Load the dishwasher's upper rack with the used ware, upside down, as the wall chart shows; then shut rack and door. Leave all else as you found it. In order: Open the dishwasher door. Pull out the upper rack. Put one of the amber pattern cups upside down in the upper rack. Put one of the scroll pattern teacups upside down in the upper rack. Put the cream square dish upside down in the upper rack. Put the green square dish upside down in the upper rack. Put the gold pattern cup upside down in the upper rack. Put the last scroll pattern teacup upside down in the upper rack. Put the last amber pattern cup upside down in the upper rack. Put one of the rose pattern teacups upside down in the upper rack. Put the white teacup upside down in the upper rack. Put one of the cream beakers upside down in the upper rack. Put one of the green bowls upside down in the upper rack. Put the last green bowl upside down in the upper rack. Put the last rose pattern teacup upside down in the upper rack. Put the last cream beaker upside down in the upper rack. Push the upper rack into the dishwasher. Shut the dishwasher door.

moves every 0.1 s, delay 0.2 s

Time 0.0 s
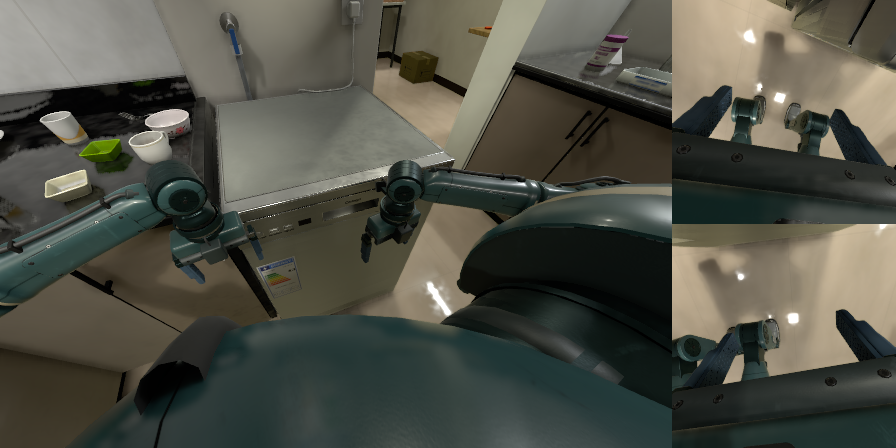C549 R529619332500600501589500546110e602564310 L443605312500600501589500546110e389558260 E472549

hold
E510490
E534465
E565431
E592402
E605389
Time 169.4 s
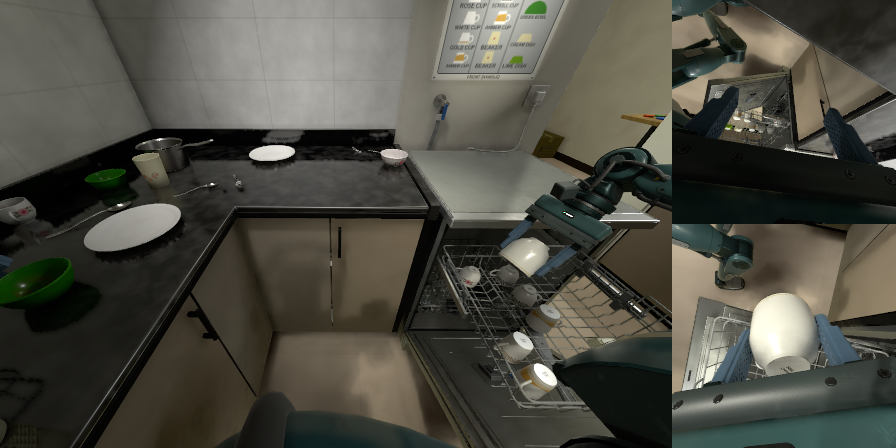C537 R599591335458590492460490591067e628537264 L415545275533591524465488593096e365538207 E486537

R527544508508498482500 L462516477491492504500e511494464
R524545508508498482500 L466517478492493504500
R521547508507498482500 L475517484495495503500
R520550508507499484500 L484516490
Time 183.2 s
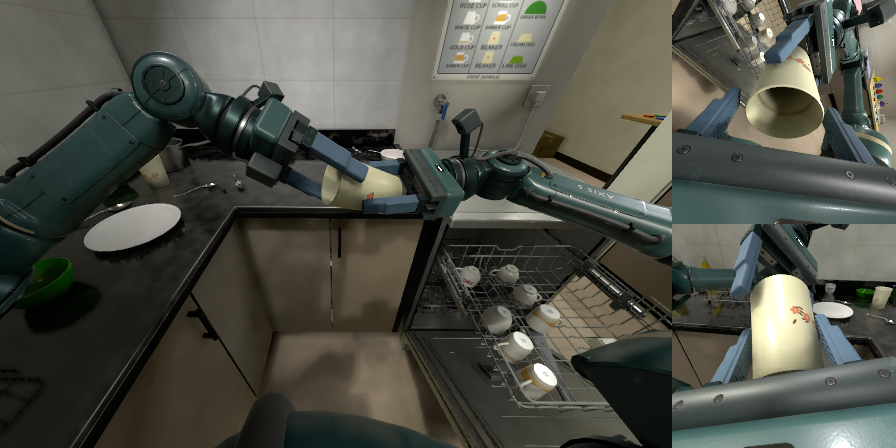C537 R506538324401503487487477596067e620548286 L502537322585553502542435437093e401546287 E486537

R512504503
R525510505500500499500
R539513505501499496500
R548514504503499492500 L499499502
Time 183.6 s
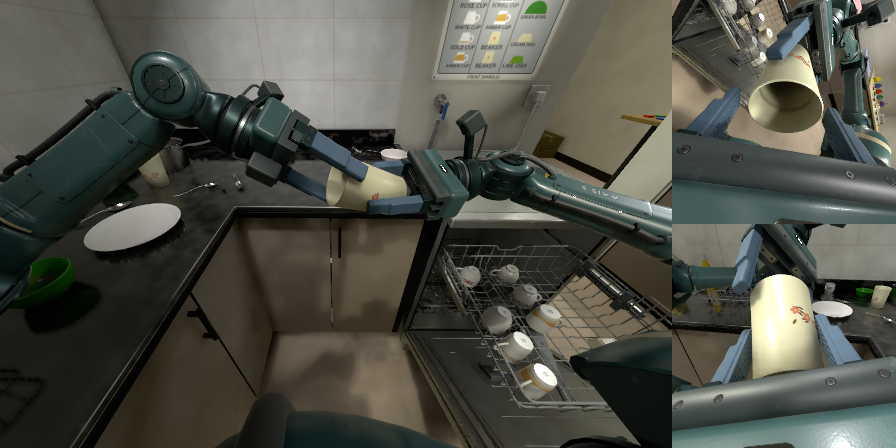C537 R511540325401503487487477596067e621547283 L502537322585553502542434437093e401546287 E486537

R552515503505498487500 L496498511
R551516501507498484500 L491496521500500500494
R550516499507497482500 L478498526499497502500
R550516498507497481500 L464500525499493505494
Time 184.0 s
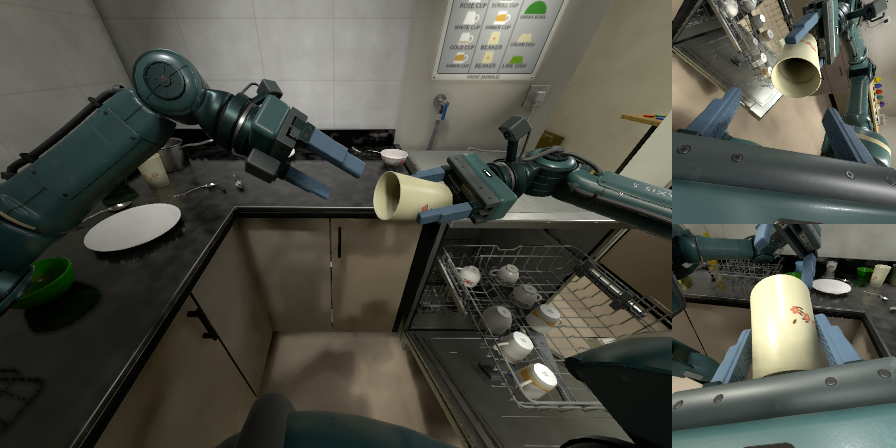C537 R532546327403520486481473594067e626541271 L500536327585553502542434437089e402546288 E486537

R549517498507498481500 L458503519499489508494
R549518499508498481500 L458506512498486510494e478486486
R549519499508497482500 L460507507498485511494e477485483
R549520498507497482500e502495487 L461508504498485512494e479486484
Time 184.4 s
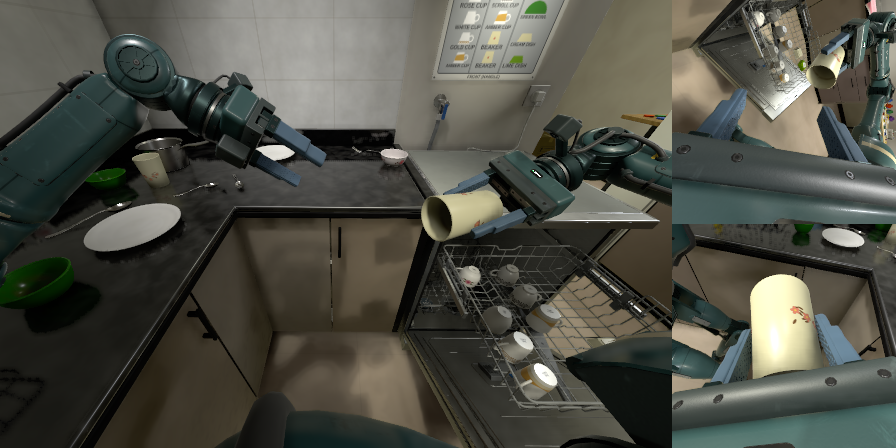C537 R553553326413547487470470591067e628537263 L484537335578562512557438446077e395542284 E486537

R549522498507498481500e502497486 L461509502498485511494e481488483
R550523499507498481500 L461509500498485511494
R548523499507498482500 L461508499498486511494
R548525499507498482500 L461509499498485512494
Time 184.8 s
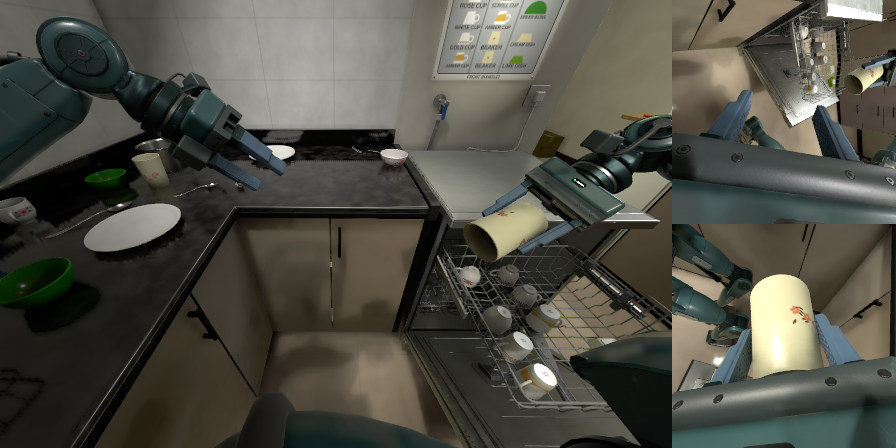C537 R574562325429569491460470586067e629535257 L467540336563574526577448463065e386537276 E486537

R547526498507498481500 L461510498498485511494
R547526498507498481500 L461509496498485511494
R546527499508498482500 L461509495498485511494
R546528499508498482500e500496485 L461509495498486512494
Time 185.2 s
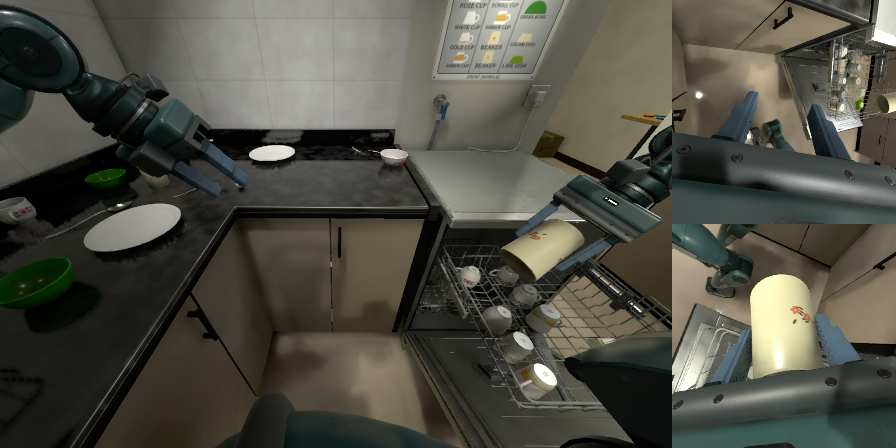C537 R594573324450586497450474582067e629531251 L450544336543583536590461483053e380534269 E486537

R545530499507498482500e500497487 L461510495497486512494
R543530500507498481500 L461510495497485511494
R542531500507498481500 L461510494498485511494
R541532499507498482500 L461511493498485511494
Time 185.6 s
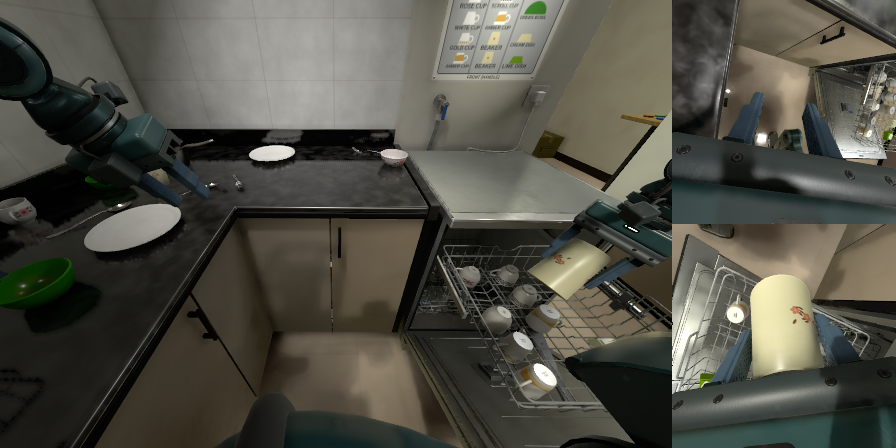C537 R615588324478597507440481578067e629529246 L431549333517590540597478508039e376532263 E486537

R540533499508498482500 L462510492498485511495e493495486
R539535499508498482500 L462511492498485511500
R537535500507498482500 L461510492498485511500
R536537501507498482500 L461511492498485511500
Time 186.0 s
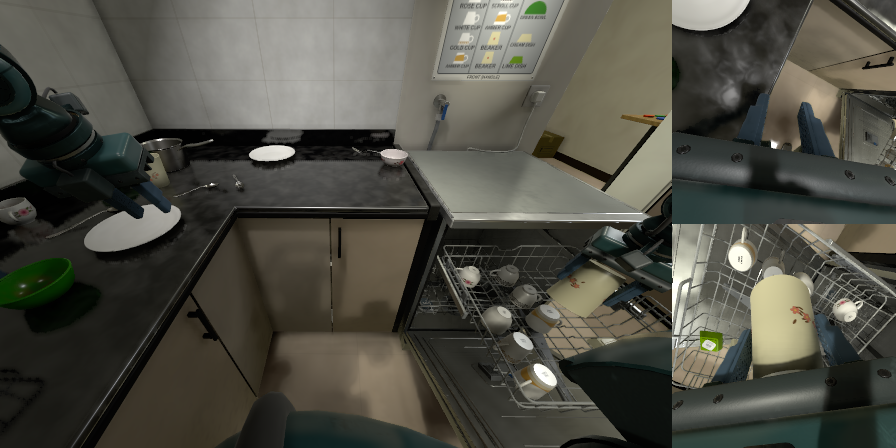C537 R630601324500599516434488574067e628526242 L417553331496592540596492527034e373531257 E486537

R534539501507498482500 L463511492498486512500
R533542500507498484500 L463512491497485512500
R530546500505499489500 L463513491497485511500
R526549499503500494500 L463514490498485511500
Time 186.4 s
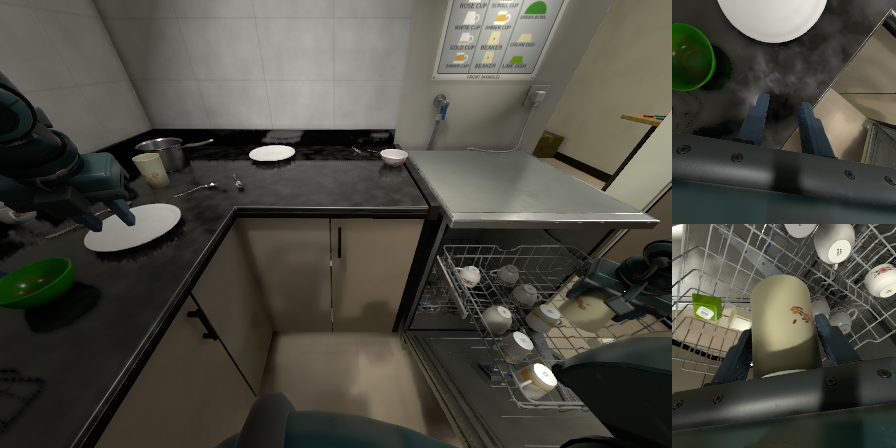C537 R645618324524594526430498572067e628526246 L401558327473590533588509547034e371532253 E486537

R519549499 L463516490498486511500
R514547500 L464518491498487510500e497503493
R508539500500500500500 L469521494499490507500
R504527500 L478519497500495504500
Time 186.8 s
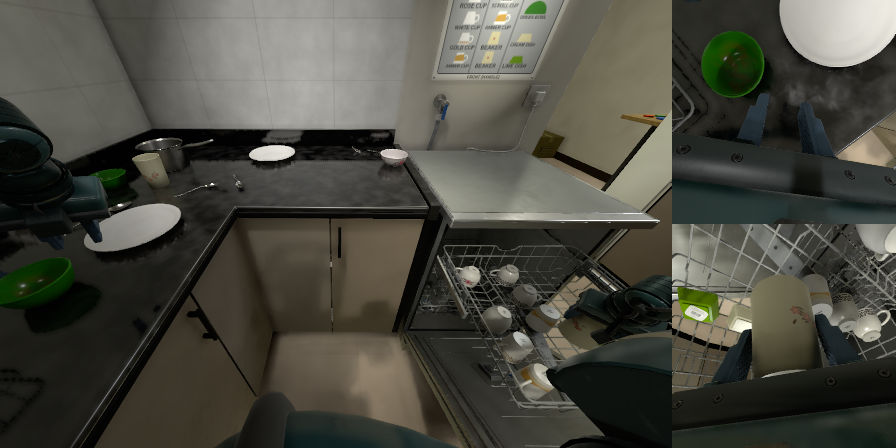C537 R654638324529592528430500571067e629534256 L385565323453586523573523564034e369534250 E486537

R502514500 L488513498499498502500
hold
L500500500500500500500
hold
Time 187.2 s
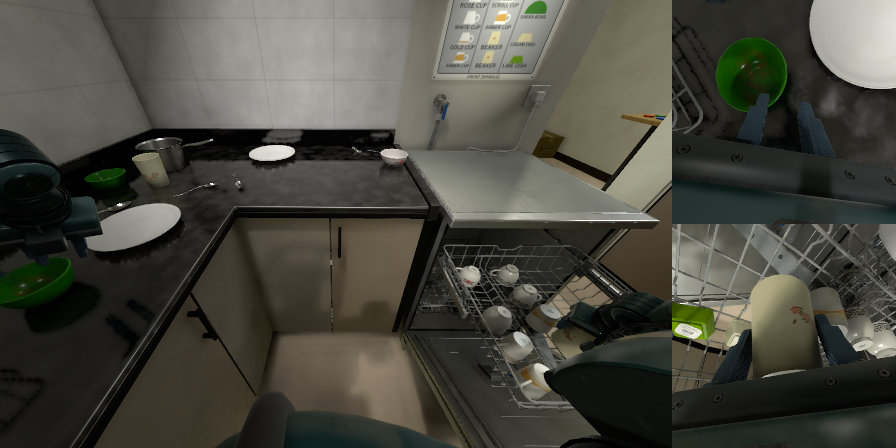C537 R655646324529592528430500571067e629538261 L379570322449584519569526567034e368535248 E486537

hold
hold
R500507499 L495506503
R500514499 L490513506
R500517500 L486519507
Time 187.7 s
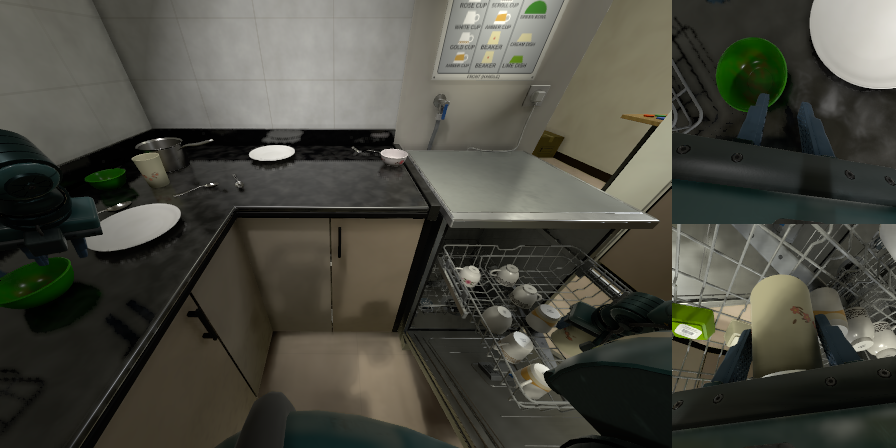C536 R655647324529592528430500571067e629538261 L378571323449584520569526567034e368536248 E486537

R500516500 L485520507
R500514499 L486520506
R500512499 L489517505
R501509499 L492513503
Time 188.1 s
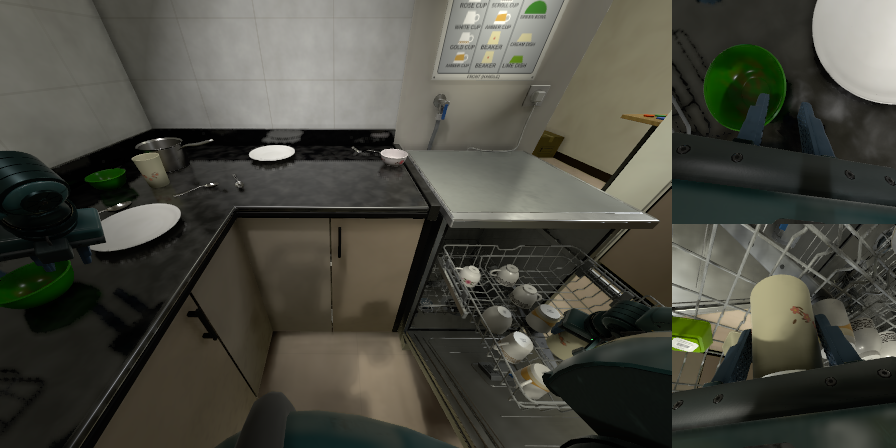C537 R655654324529592528430500571067e628542265 L372579326449584520569526567034e368539248 E486537

R501507500 L494509502
L497505501
hold
L500500500
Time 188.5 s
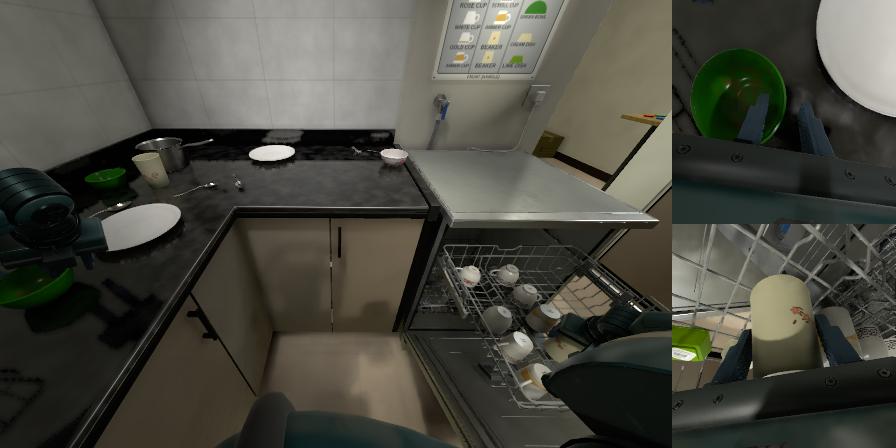C537 R656656323529592528430500571067e628544267 L369583327449584520569526567034e368540247 E486537

R499501500500500500514 L500500500500500500494
hold
hold
L500499500500500500494
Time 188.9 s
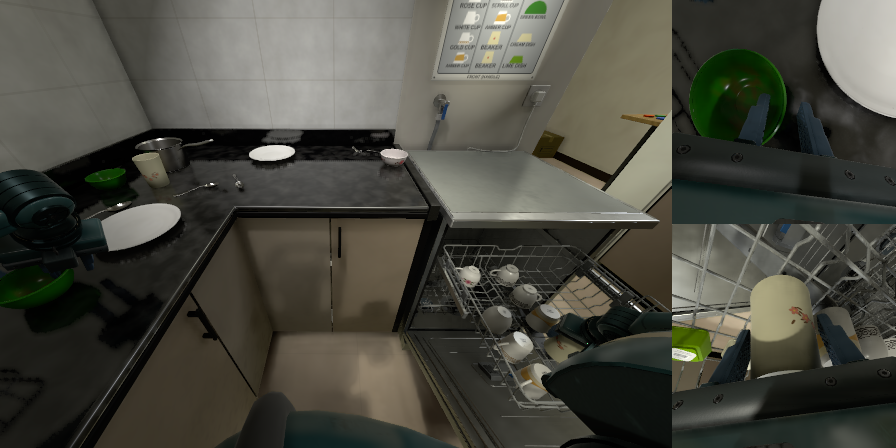C537 R655657323529592528430500571081e627544267 L369583327449584520569526567028e368540247 E486537

hold
L500500500500500500494
L500500500
L500500500500500500494
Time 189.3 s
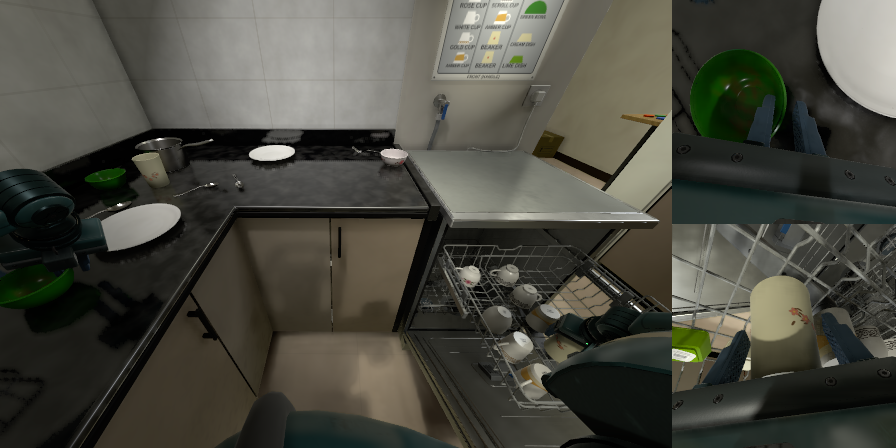C537 R655657323529592528430500571081e628544267 L369583327449584520569526567015e368540247 E486537

hold
L500500500500500500497
hold
L500501500500500500497
